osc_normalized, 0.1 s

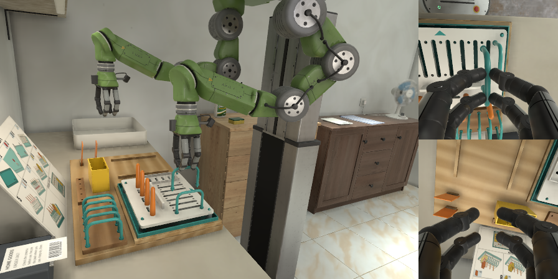R 518 -281 1052, 0 0 -100, -26 97 0, 21, tips 19 -18 147, 18 19 146, -18 18 147, -18 -19 146. L 356 125 969, 1 13 -99, 1 99 13, 2, tips 18 8 147, 18 -10 146, -18 -9 146, -18 8 146. Base. Camera 653 816 1274, -45 -85 -28, -89 45 7

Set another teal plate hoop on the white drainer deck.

[0.003, 0.001, -0.001, 0.000, 0.000, 0.000, 0.67, 0.000, 0.000, 0.000, 0.000, 0.000, 0.000, 0.000, 0.000, 0.000, 0.000, 0.000, 0.000, -0.001, -0.001, -0.068, 0.000, 0.000, 0.000, 1.00, 0.000, 0.000, 0.000, 0.000, 0.000, 0.000, 0.000, 0.000, 0.000, 0.000, 0.000, 0.000, 0.000, 0.000, 0.000]
